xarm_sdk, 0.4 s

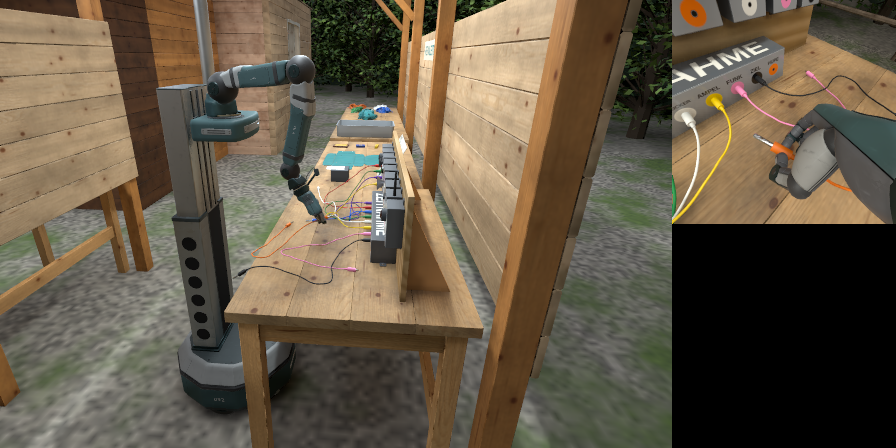R 451 -96 912, 35 44 -83, 38 -87 -30, 1, tips 18 35 105, 18 57 107, 6 45 63. Base. Camera 622 -1512 1509, -8 92 -39, 100 9 1
arm.set_servo_cartesian([450.7, -95.9, 912.5, -159.8, -28.3, 13.4])
arm.set_gripper_position(12)
arm.move_thumb(17.7, 34.7, 105.3)
arm.move_index(18.5, 57.4, 107.4)
arm.move_middle(6.5, 44.7, 62.8)
base.move(0.0, 0.0, 0.0)

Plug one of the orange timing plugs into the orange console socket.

arm.set_servo_cartesian([506.0, -202.8, 910.7, -151.7, -22.5, -6.3])
arm.set_gripper_position(0)
arm.move_thumb(18.9, 43.9, 100.5)
arm.move_index(20.5, 47.1, 101.5)
arm.move_middle(6.5, 44.7, 62.7)
